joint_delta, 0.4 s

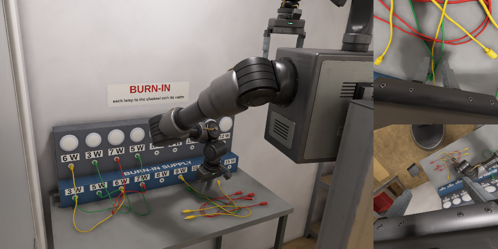R joints 154 -2 -98 103 -56 58 -150, 312 49 634, 0 0 -100, 0 100 0, 110. L joints 49 34 -82 99 -76 -47 172, 441 244 50, 19 9 -98, -42 91 0, 28. Torso joints 923. Base. Camera -603 600 712, 92 -23 -32, -23 -97 5

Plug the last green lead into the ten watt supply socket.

L493490498481517495485492 B500500500
